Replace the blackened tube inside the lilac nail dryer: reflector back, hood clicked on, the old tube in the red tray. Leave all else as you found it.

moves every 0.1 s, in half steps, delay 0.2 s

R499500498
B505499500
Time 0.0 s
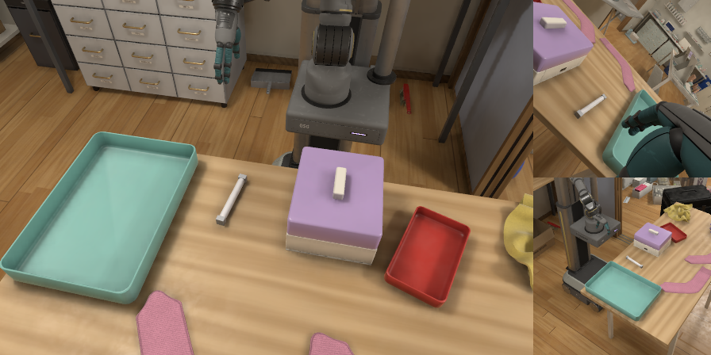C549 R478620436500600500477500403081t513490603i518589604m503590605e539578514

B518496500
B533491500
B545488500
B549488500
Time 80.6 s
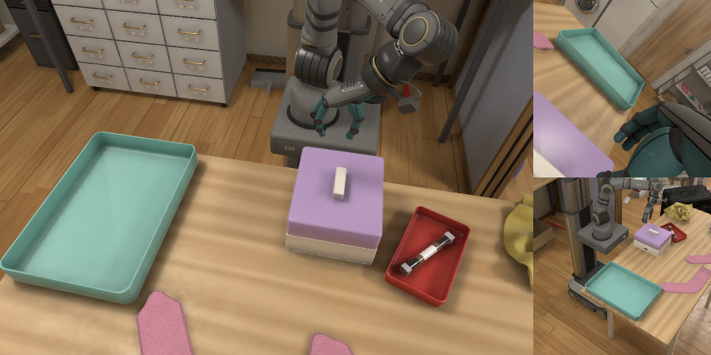C549 R530618381500600499403500524036t513515605i518563605m503564605e529575452

hold
hold
hold
hold
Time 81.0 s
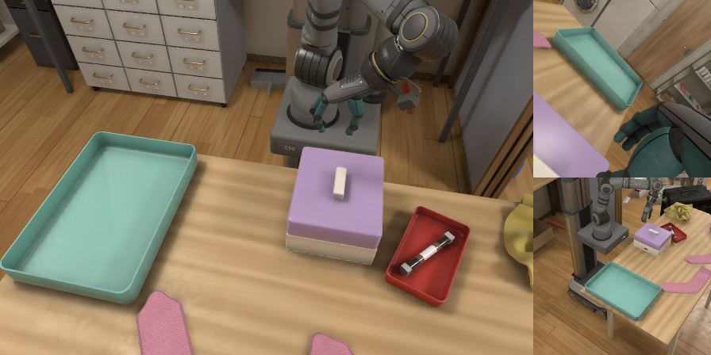C549 R530618382500600500403500524036t513515605i518563605m503564605e530575452

hold
hold
hold
hold
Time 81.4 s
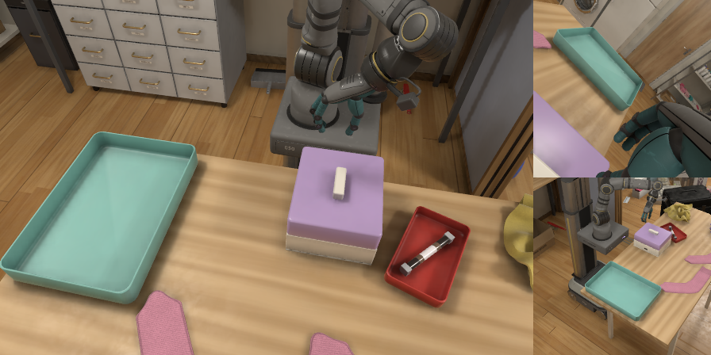C549 R530618382500600500403500524036t513515605i518563605m503564605e530575452

done
